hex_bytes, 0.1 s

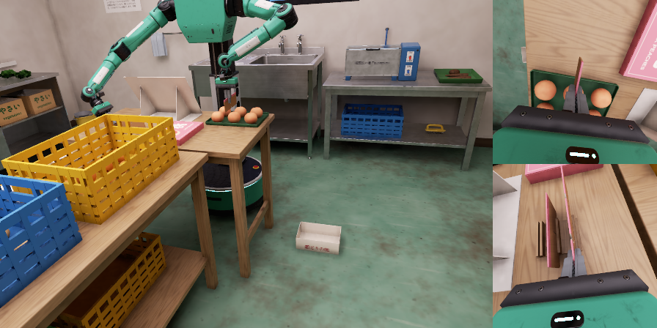R -792 578 1873, 63 75 -22, -33 1 -94, 2. L -128 482 1798, 0 100 0, -94 0 33, 2. Base. Camera 1435, -3 43 90, 100 7 0

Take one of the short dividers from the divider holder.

7F57FF80A80B7FE7F6FF0800800800800800800FFF800800800
